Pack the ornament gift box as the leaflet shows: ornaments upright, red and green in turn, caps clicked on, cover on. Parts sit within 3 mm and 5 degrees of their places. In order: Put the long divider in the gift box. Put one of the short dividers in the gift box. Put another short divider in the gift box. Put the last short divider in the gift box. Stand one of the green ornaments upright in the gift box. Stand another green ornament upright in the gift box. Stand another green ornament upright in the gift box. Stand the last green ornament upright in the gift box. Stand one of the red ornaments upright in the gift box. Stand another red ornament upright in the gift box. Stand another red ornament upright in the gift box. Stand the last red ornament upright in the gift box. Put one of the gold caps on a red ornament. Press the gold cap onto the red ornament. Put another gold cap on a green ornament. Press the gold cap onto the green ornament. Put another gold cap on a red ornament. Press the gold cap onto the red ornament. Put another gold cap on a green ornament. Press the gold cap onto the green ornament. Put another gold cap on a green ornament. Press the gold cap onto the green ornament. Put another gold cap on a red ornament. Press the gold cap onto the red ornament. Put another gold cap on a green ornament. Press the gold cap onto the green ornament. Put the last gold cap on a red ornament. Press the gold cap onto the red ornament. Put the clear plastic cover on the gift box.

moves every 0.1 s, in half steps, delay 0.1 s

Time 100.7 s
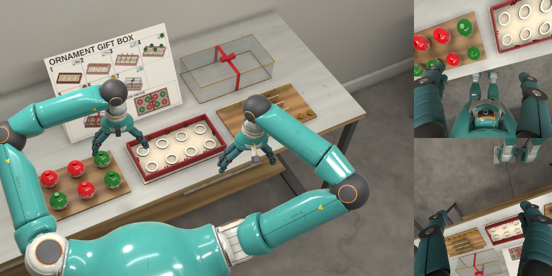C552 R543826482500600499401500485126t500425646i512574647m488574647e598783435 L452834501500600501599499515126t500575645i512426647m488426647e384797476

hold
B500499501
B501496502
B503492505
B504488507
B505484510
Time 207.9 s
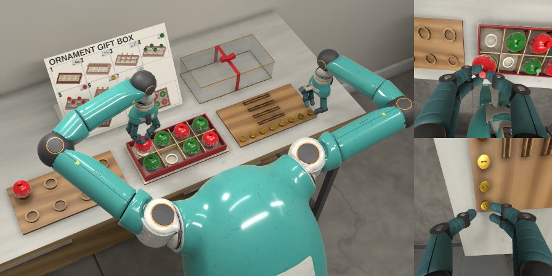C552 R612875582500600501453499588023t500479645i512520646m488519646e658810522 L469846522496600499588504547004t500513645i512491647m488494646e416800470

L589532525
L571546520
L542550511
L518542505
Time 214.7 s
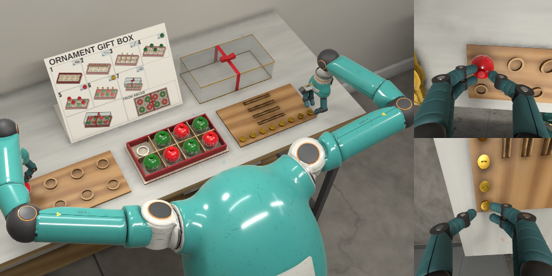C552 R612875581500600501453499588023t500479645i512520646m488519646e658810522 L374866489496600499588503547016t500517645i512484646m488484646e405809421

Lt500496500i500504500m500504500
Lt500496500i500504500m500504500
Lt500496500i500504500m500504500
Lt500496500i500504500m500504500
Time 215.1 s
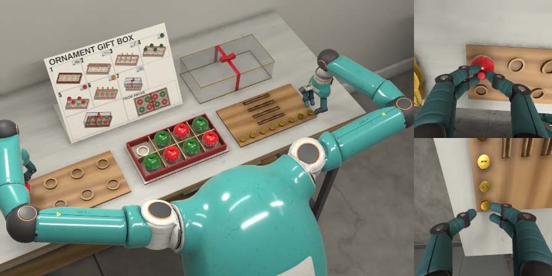C552 R612875581500600501453499588023t500479645i512520646m488519646e658810522 L374867489496600499588504547009t500513645i512487646m488487646e405809421

Lt500501500i500504500m500505500
Lt500501500i500499500m500505500
Lt500497499i500502499m500502499
Lt500491497i500503498m500503498
Lt500488495i500506497m500505497
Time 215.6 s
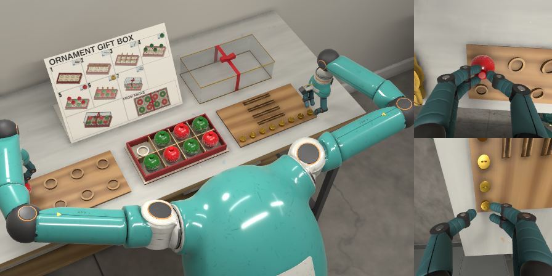C552 R612875581500600501453499588023t500479645i512520646m488519646e658810522 L374866489496600499588504547007t500513646i512489646m488489647e405809421

Lt500493497i500504498m500504498
Lm500505498
L502492501t500495498
L505478503i500505499
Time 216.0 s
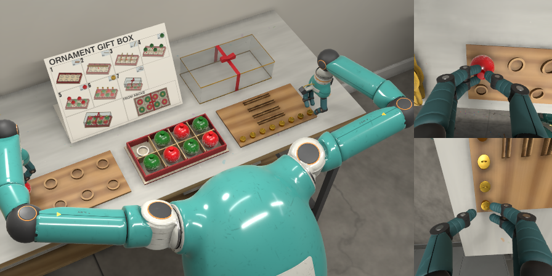C552 R612875581500600501453499588023t500479645i512520646m488519646e658810522 L374866489496600499588504547005t500511645i512489646m488488646e405809421

L523468512
L554468527t500494498m500506498
L580474541i500505498
L594482548497500501500
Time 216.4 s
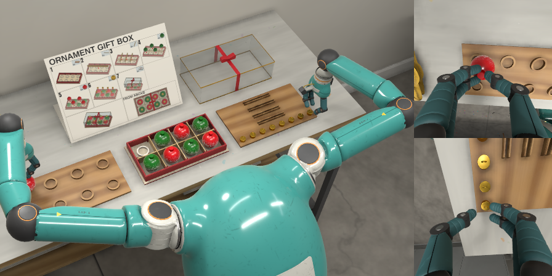C552 R612875581500600501453499588023t500479645i512520646m488519646e658810522 L380861492496600500588503547005t500511645i512489646m488488646e405808422

L600486551i500505498
L600490551t500493497e499494545
L599494548i500505498
L601494549
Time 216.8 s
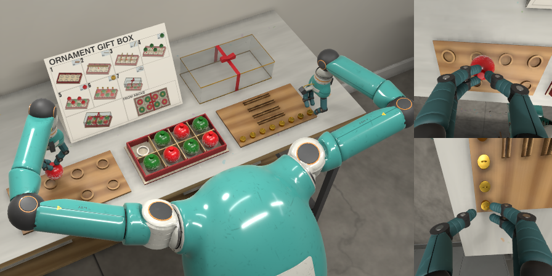C552 R612875582500600501453499588023t500479645i512520646m488519646e658811522 L404858504495600499588505547005t500511645i512490646m488489646e404807433

L602494550i500506498
L601494552m500506498
L600496551e512492575
L601496549t500492497
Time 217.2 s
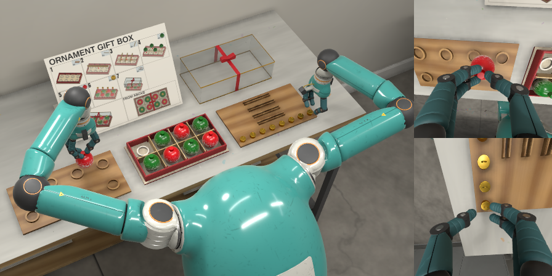C552 R612875582500600501453499588023t500479645i512520646m488519646e658810522 L426856516496600498588504547004t500511645i512490646m488489646e406807448

L601496549
L601500549
L598500550
L598502550e541494581
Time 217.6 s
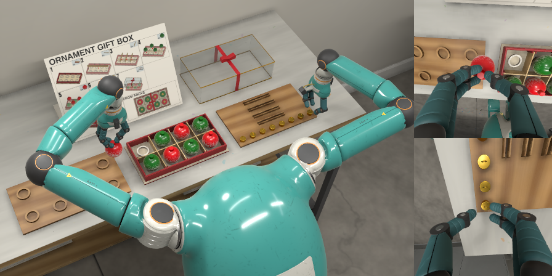C552 R612875581500600501453499588023t500479645i512520646m488519646e658810522 L445856525496600498588504547004t500510645i512490646m488489646e410806462

L584508543
L559514529
L533512518
hold
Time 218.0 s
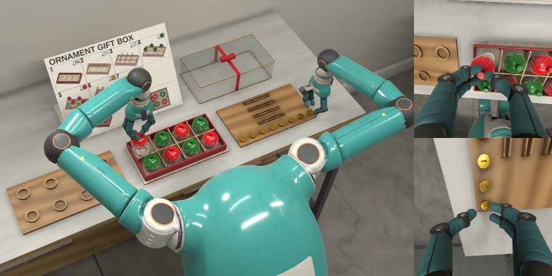C552 R612875582500600501453499588023t500479645i512520646m488519646e658811522 L463857534496600498588504547004t500510645i512490646m488489646e418806478

L503502499
hold
hold
L499508502501500503500
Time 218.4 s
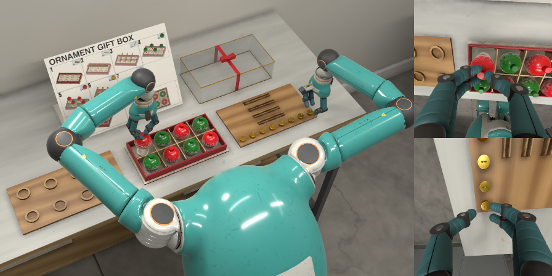C552 R612875581500600501453499588023t500479645i512520646m488519646e658810522 L465858535496600499588504547004t500510645i512490646m488489646e419806479

L500518504499500506500
L501526503
L501530503
L500528500
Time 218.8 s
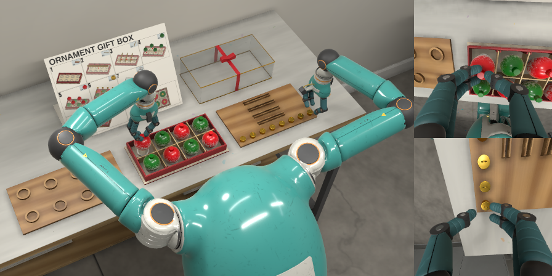C552 R612875582500600501453499588023t500479645i512520646m488519646e658810522 L465863535494600498588507547004t500510645i512490646m488489646e420808481

L500522500
L500514500
L500510500t500495498i500505498m500505498
Lt500498499i500502499m500502499
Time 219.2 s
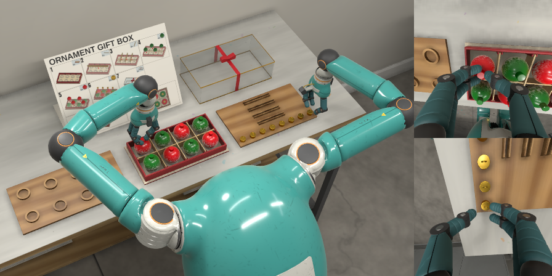C552 R612875582500600501453499588023t500479645i512520646m488519646e658810522 L465867536494600498588507547004t500510645i512490646m488489646e419810481

Lt500501500i500499500m500499500
Lt500502500i500498500m500498500
Lt500503500i500496500m500496500
Lt500504500i500495500m500495500
Lt500508500i500492500m500492500
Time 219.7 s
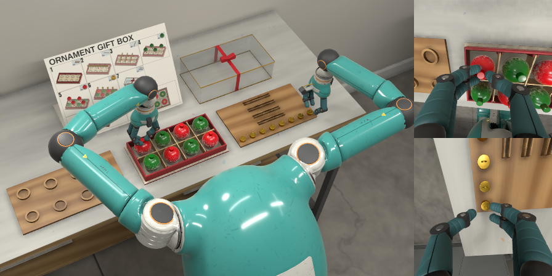C552 R612875582500600501453499588023t500479645i512520646m488519646e658810522 L465867536494600498588507547010t500513645i512487646m488486647e419810481

Li500494500m500495500
Li500497500m500498500
hold
hold
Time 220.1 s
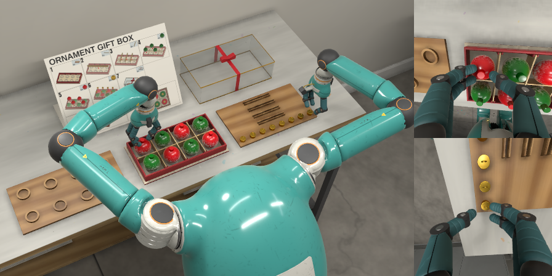C552 R612875582500600501453499588023t500479645i512520646m488519646e658810522 L465867535494600498588507547023t500520645i512481646m488481647e419810481

hold
R496502503500498500500 L500484500
R493506505 L499470497
R495512504 L488462489
R499518502 L473464474
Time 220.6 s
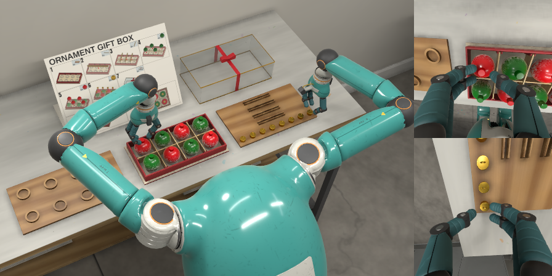C552 R611876582500600501452499588023t500479645i512520646m488519646e657810523 L464863535494600498588506547023t500521645i512481646m488481647e419808479

R500522500 L452470454501500498500
R500522500 L437476439e458486418
R498518499 L429482433501500498500e459488408
R500512500t500504500i500497500m500496500 L429486433e464492406
